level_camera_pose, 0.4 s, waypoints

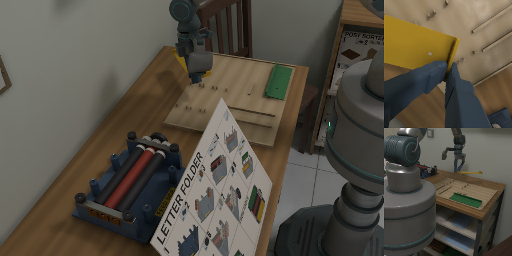R -7 701 1065, 11 99 -2, 35 -5 -94, 4. Base. Camera 816, -2 65 76, 100 3 0
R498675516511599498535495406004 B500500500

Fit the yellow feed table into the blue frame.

R496673494510600500589491455000
